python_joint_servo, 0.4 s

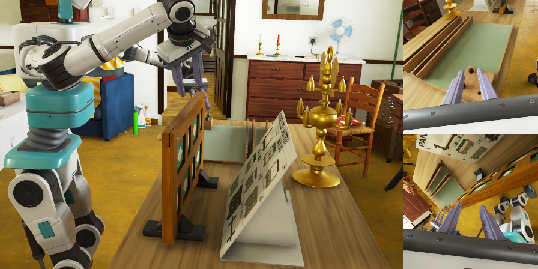R joints 91 63 -59 69 -64 106 71, 495 -367 340, 11 60 -80, -78 -44 -44, 48. L joints 69 63 -84 52 -32 72 -98, 556 396 102, 32 -75 -58, -92 -39 -1, 33. Torso joints 385. Base. Camera 499 -1497 546, 3 96 -29, 100 -2 3
right.servo_j([1.585, 1.108, -1.028, 1.200, -1.121, 1.855, 1.244])
right.gripper.move(0.048)
left.servo_j([1.202, 1.108, -1.468, 0.906, -0.560, 1.259, -1.706])
left.gripper.move(0.033)
torso.move(0.385)
base.move(0.000, 0.000, 0.000)

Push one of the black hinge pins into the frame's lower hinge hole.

right.servo_j([1.580, 1.130, -1.059, 1.142, -1.125, 1.872, 1.461])
left.servo_j([1.202, 1.107, -1.468, 0.904, -0.560, 1.259, -1.706])
